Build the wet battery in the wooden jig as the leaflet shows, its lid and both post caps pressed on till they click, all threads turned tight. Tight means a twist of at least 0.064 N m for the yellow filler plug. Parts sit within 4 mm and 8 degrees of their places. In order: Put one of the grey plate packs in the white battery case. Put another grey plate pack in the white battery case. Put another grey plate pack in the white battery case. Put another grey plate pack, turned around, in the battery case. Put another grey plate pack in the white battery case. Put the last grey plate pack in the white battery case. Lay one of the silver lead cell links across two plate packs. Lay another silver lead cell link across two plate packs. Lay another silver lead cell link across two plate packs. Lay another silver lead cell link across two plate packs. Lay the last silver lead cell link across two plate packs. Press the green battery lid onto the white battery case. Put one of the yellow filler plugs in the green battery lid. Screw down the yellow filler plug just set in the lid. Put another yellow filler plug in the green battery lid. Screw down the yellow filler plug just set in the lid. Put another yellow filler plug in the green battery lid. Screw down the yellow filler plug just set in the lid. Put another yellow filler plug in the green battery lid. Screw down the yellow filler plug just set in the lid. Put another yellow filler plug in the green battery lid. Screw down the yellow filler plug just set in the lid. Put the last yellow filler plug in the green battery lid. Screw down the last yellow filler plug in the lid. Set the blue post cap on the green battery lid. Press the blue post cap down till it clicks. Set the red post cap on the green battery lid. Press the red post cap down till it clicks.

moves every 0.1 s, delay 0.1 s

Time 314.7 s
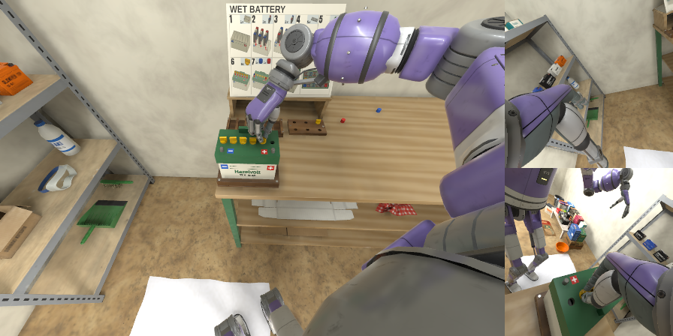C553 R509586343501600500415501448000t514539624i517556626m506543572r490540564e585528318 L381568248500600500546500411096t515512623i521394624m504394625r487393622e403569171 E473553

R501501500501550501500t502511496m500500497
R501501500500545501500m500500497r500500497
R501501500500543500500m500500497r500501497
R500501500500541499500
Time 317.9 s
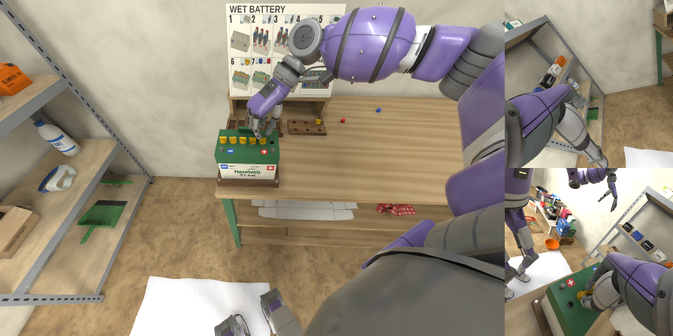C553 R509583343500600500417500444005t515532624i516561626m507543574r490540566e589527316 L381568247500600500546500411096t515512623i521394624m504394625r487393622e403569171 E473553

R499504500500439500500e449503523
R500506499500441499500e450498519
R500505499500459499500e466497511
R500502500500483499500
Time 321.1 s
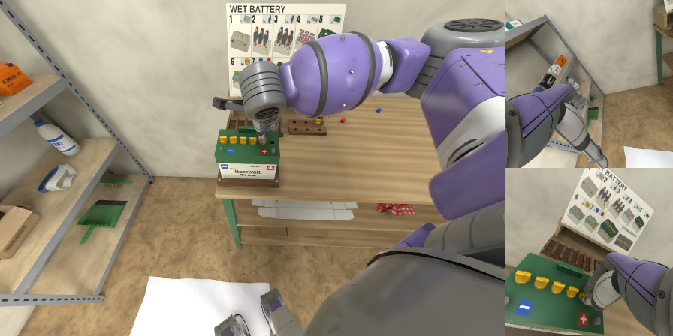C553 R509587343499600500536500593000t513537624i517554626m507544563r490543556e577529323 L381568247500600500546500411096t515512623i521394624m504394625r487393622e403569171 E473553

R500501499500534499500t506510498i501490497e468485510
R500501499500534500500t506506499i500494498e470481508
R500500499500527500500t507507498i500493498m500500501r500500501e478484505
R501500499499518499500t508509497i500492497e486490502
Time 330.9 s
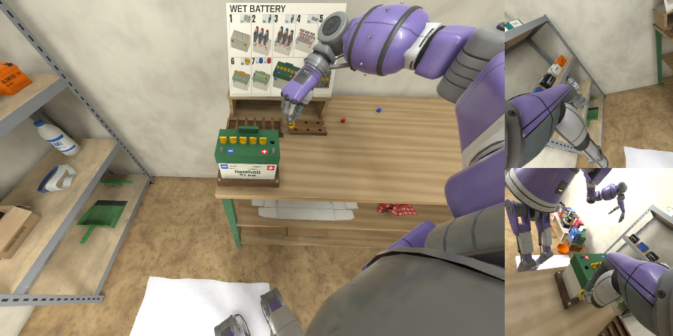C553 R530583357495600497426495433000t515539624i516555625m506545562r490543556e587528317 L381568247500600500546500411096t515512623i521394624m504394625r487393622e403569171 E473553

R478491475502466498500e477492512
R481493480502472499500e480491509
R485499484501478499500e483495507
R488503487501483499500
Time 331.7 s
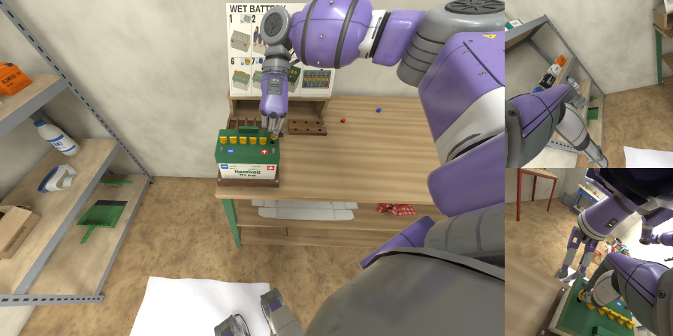C553 R517581342500600500489500401000t515539624i516555625m506545562r490543556e573525324 L381568247500600500546500411096t515512623i521394624m504394625r487393622e403569171 E473553

hold
Rt503512495
hold
hold
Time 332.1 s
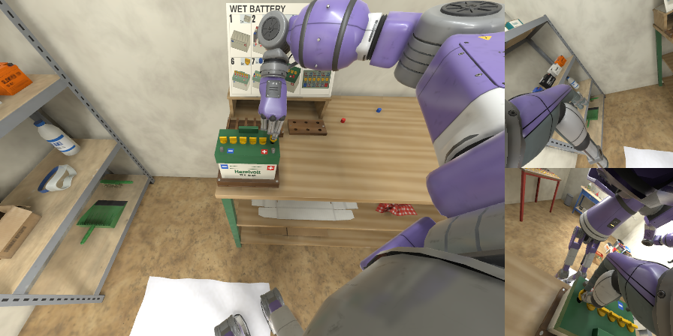C553 R516582341500600500490500400000t515539624i516555625m506545562r490543556e572525324 L381568247500600500546500411096t515512623i521394624m504394625r487393622e403569171 E473553

hold
hold
R500501500
R499503501
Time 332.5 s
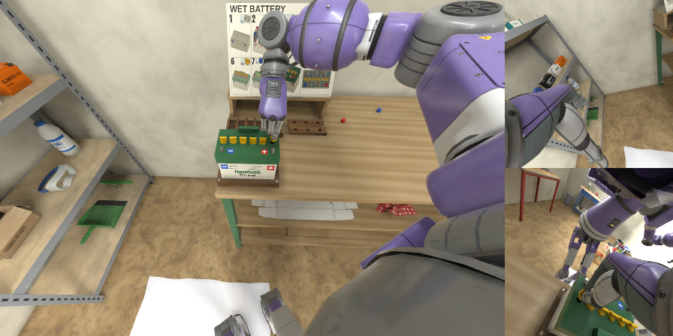C553 R516582341500600500490500400000t516539624i516555625m506545562r490543556e573525324 L381568247500600500546500411096t515512623i521394624m504394625r487393622e403569171 E473553

R498505501
R498505501
R500505502
R501505502
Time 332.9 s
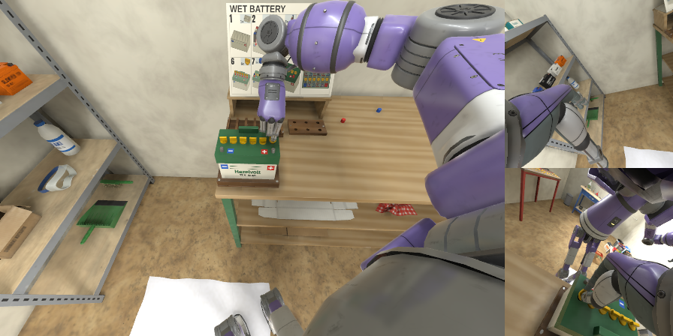C553 R516584342500600500490500400000t516539624i516555625m506545562r490543556e572526325 L381568247500600500546500411096t515512623i521394624m504394625r487393622e403569171 E473553

R501505502
hold
hold
R500501501500514500500
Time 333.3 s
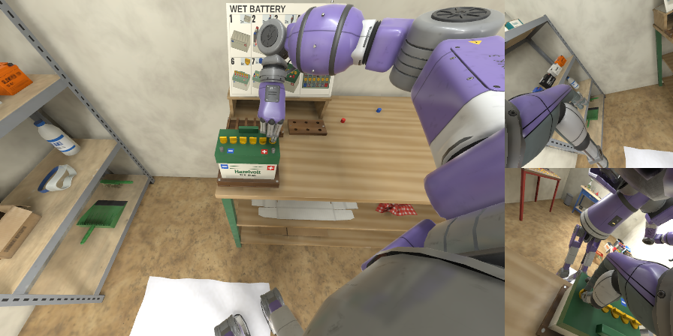C553 R516586342500600500490500400000t516540624i516555625m506545562r490543556e571527325 L381568247500600500546500411096t515512623i521394624m504394625r487393622e403569171 E473553

R501501501500529500500
R501501501501543500500e534499485
R501501500501553500500
R501501500500560501500t501511496
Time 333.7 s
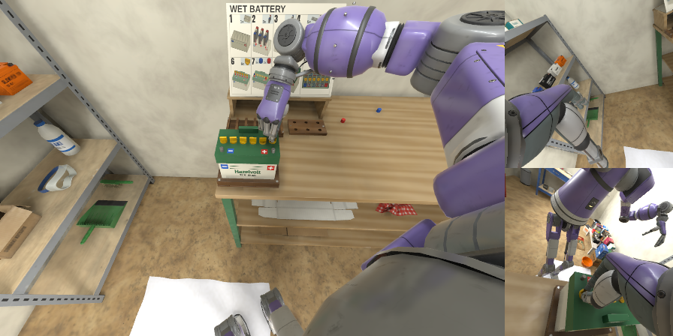C553 R516586342501600500446501416000t516539624i516555625m506545562r490543556e579527321 L381568247500600500546500411096t515512623i521394624m504394625r487393622e403569171 E473553

R502501501500560501500e545499469
R502501501500557501500
R501501500500551500500
R501501500500547500500
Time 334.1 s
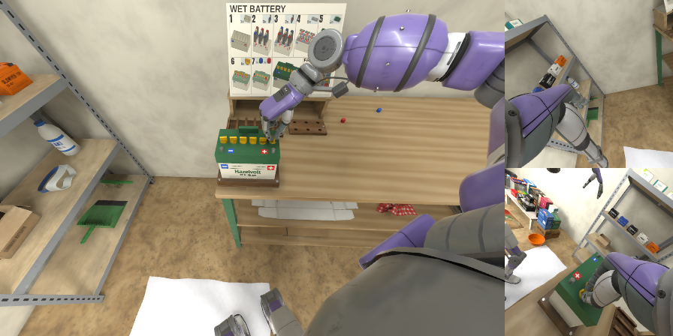C553 R516586342500600500401500484000t516539624i516556625m506545562r490543556e598527309 L381568247500600500546500411096t515512623i521394624m504394625r487393622e403569171 E473553

R501501500500544501500
R501501500501543501500
R501501500500542500500
R501501499500542500500
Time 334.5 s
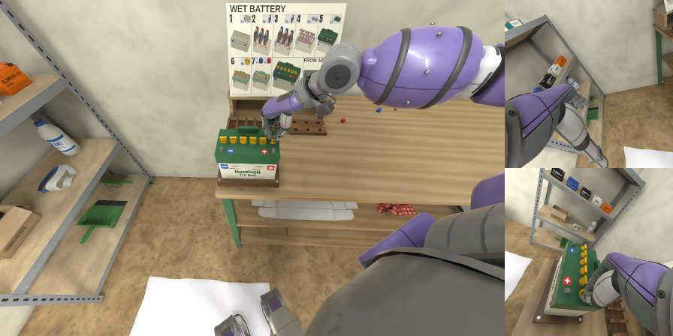C553 R516586342500600500412500547000t516539624i516556625m506545562r490543556e605528301 L381568247500600500546500411096t515512623i521394624m504394625r487393622e403569171 E473553

R501501500500542500500
R500501500500547500500 L501500500
R500501499500551500500e473496527
R500501500501555500500
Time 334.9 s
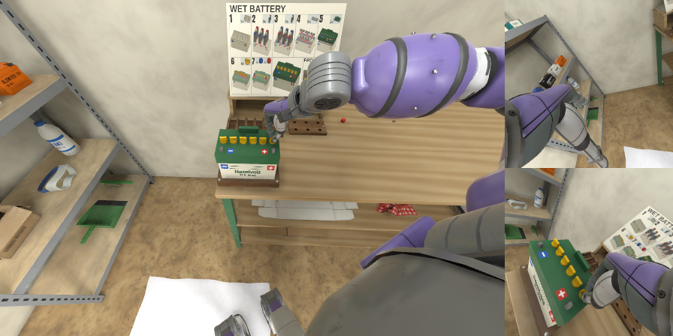C553 R516586342500600499460500591000t516539624i516555625m506545562r490543556e602528305 L381568247500600500546500411096t515512623i521394624m504394625r487393622e403569171 E473553

R500501500500557499500
R500501499500543499500
R500500499501519499500e479497513
hold
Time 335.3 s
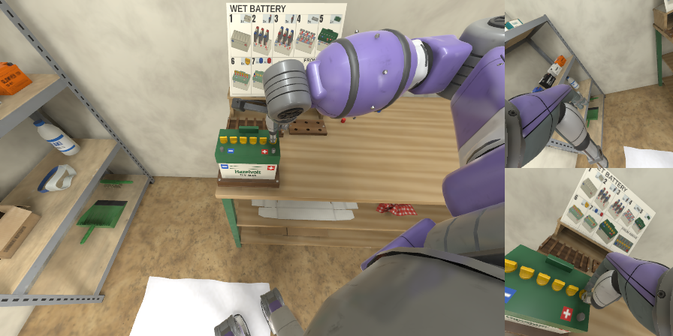C553 R516586342499600501525500597000t515539624i516555625m506545562r490543556e587527317 L381568247500600500546500411096t515512623i521394624m504394625r487393622e403569171 E473553

hold
R500499500499488499500t502511496i502490496
R500497500499474499500t501505499i501496499
R500494500499458500500t500499500i500501500
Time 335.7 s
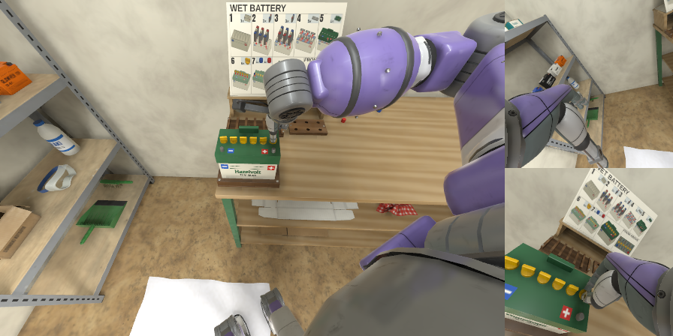C553 R517585342501600500514500599000t516539624i516555625m506545562r490543556e587526317 L381568247500600500546500411096t515512623i521394624m504394625r487393622e403569171 E473553

R500491500499447501500
R500492500500446501500t499498500i499501500
R500495501500451501500t500497500i500501500
R500498501500455501500t500496500i500504500m500500502r500499502
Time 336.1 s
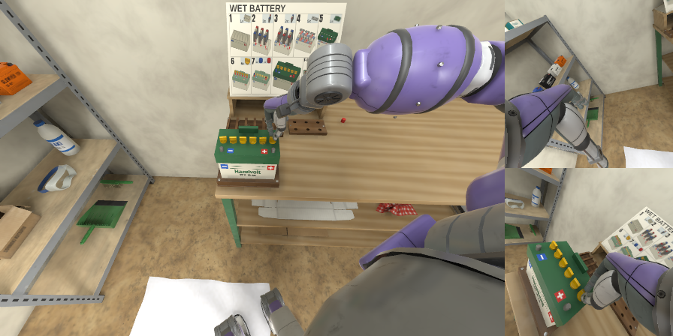C553 R516583342501600500445501583000t516537624i516557625m506545562r490543556e602527305 L381568247500600500546500411096t515512623i521394624m504394625r487393622e403569171 E473553

R500499501500457501500t500496500i500504500m500497504r500498506
R500500501500458501500i499503500m500499505r500498508e500497500
R500500500500458501500m500499508r500498506
R499499501500456500500r500499504
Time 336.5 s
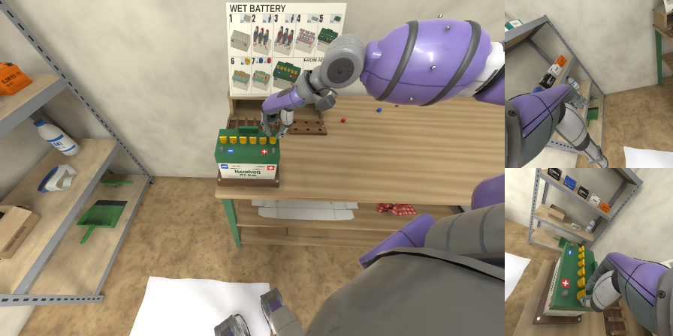C553 R516583342500600500406500535004t515533624i516561625m506543567r490541562e605528301 L381568247500600500546501411096t515512623i521394624m504394625r487393622e403569171 E473553

R500501500500455500500m500500505r500500503
R500500500500450500500
R500500499500444500500m500500502e467497529
R499501499500440500500
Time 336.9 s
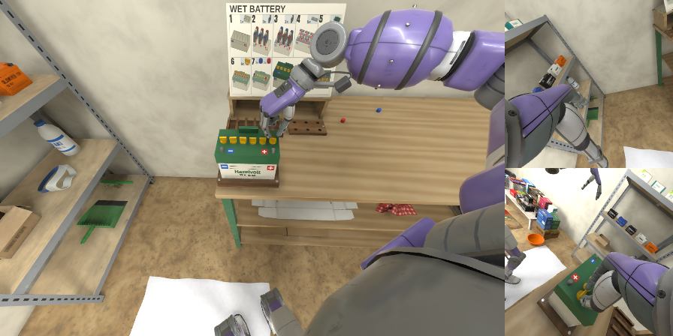C553 R516583342500600500406500465004t515533624i515561625m506543573r490540566e598527309 L381568247500600500546500411096t515512623i521394624m504394625r487393622e403569171 E473553

R499502500500440500500
R499504500500438499500e450499528
R500506500500439499500e451498523
R500505500500457499500e466498514
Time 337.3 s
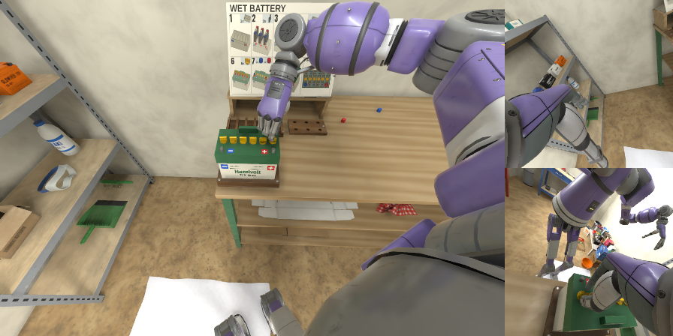C553 R516584342499600500467500405004t515533624i515561625m506543574r490541566e580527321 L381568247500600500546500411096t515512623i521394624m504394625r487393622e403569171 E473553

R500502500500481499500
hold
R501500500
hold
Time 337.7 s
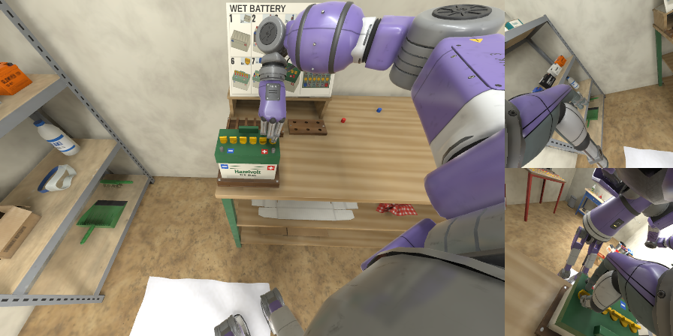C553 R516585342499600500494500400004t515533624i515561625m506543574r490541566e571526325 L381568247500600500546500411096t515512623i521394624m504394625r487393622e403569171 E473553

hold
R500502500500501499500t500503500i501496500
R500504500500504500500t500504500i501495500
R500504500500512500500i501495500
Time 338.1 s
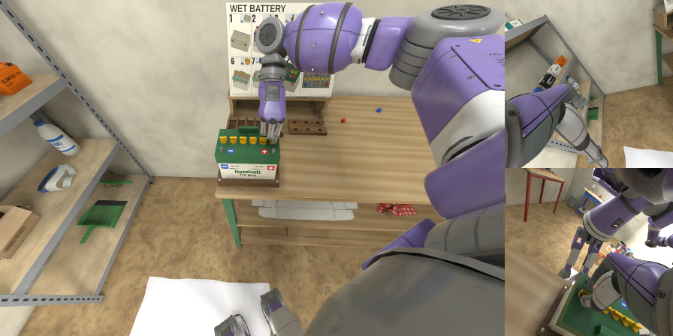C553 R516585342500600500493500400002t516534624i516559626m506543574r490541566e571526325 L381568247500600500546500411096t515512623i521394624m504394625r487393622e403569171 E473553

R500502500500523500500t499503500i500495500
R501501500500539500500t500503500i499500500
R501500500500553500500t500503501e543500479
R501500500500559500500t501501500i501496499
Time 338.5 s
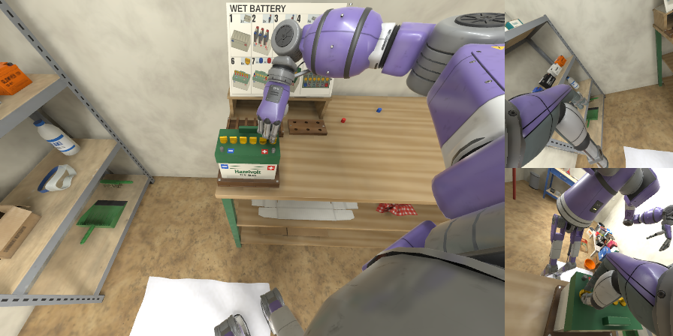C553 R516586342501600500451500413000t515537624i516556626m506543574r490541566e578528322 L381568247500600500546500411096t515512623i521394624m504394625r487393622e403569171 E473553

R500501500500560500500t502506498i502490497m500500499r500500498
R500501500501558501500t502510496i503485495m500500497r500500497
R501501500501554501500t502512495i502485494e533497471
R501501500500550501500i502485495m500500497r500500497
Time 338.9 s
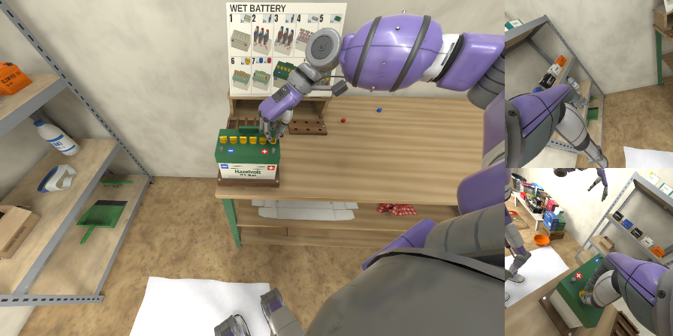C553 R516586342501600500402501480000t515538624i517556626m506543572r490541564e597528310 L381568247500600500546500411096t515512623i521394624m504394625r487393622e403569171 E473553

R501501500500544501500t502512496m500500497r500500497
R501501500500541500500m500500497
R501501500500541499500m500500497r500501497
R501501499500541499500
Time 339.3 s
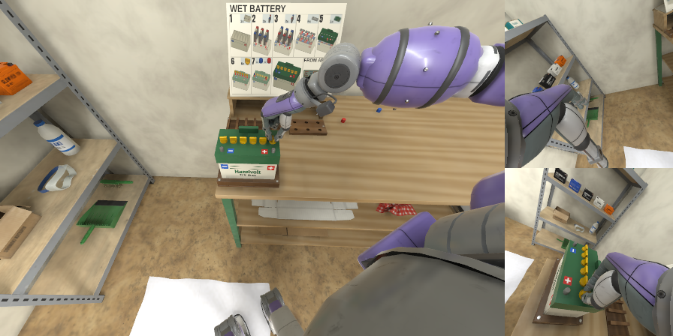C553 R516586342500600500410500544000t514538624i517555626m506543568r490541561e605528302 L381568247500600500546500411096t515512623i521394624m504394625r487393622e403569171 E473553

R501501499501542500500t503512496m500500497r500501497
R500501500501546500500
R500501500500550499500m500500497r500501498
R500501500500554499500
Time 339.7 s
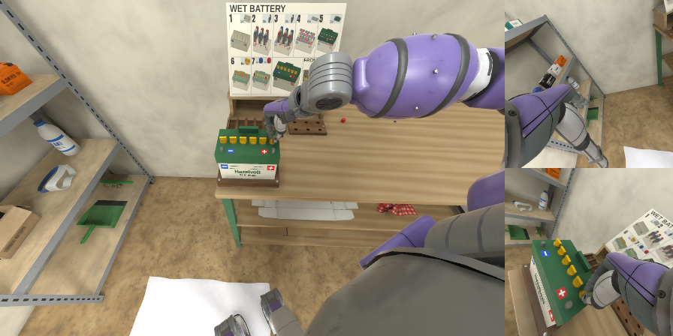C553 R516586342500600500455500589000t515538624i517555626m506544565r490542557e603528304 L381568247500600500546500411096t515512623i521394624m504394625r487393622e403569171 E473553

R500501500500558499500
R500501500501546499500m500501499r500501499e457497530
R499500500501525499500
R500500500
